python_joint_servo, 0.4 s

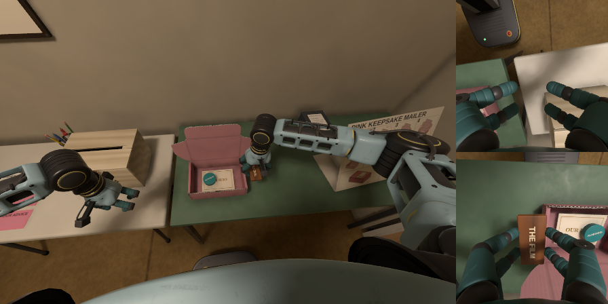R joints 63 44 -85 105 67 -82 -28, 428 -153 130, 0 0 -100, 0 100 0, 36, tips 19 -26 130, 19 27 131, -19 27 131, -19 -26 131. L joints 92 82 -115 131 74 -72 -51, 340 298 172, 0 0 -100, 21 98 0, 36, tips 19 26 110, 19 -26 111, -19 -26 110, -19 26 110. Torso joints 794. Base. Head -8 55. Camera 125 -9 703, 57 -8 -82, -14 -99 0
right.servo_j([1.100, 0.767, -1.488, 1.841, 1.177, -1.430, -0.481])
right.gripper.move(0.036)
right.move_thumb(0.019, -0.026, 0.130)
right.move_index(0.019, 0.027, 0.131)
right.move_middle(-0.019, 0.027, 0.131)
right.move_ring(-0.019, -0.026, 0.131)
left.servo_j([1.604, 1.429, -2.008, 2.279, 1.300, -1.260, -0.887])
left.gripper.move(0.036)
left.move_thumb(0.019, 0.026, 0.110)
left.move_index(0.019, -0.026, 0.111)
left.move_middle(-0.019, -0.026, 0.110)
left.move_ring(-0.019, 0.026, 0.110)
torso.move(0.794)
base.move(0.000, 0.000, 0.000)
head.move(-0.137, 0.960)

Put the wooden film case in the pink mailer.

right.servo_j([1.122, 0.443, -1.509, 1.603, 1.161, -1.454, -0.362])
right.gripper.move(0.021)
right.move_thumb(0.019, -0.014, 0.127)
right.move_index(0.019, 0.006, 0.125)
right.move_middle(-0.019, 0.008, 0.125)
right.move_ring(-0.019, -0.008, 0.125)
left.servo_j([1.604, 1.430, -2.008, 2.280, 1.300, -1.260, -0.888])
left.move_index(0.019, -0.026, 0.110)
head.move(-0.136, 0.960)
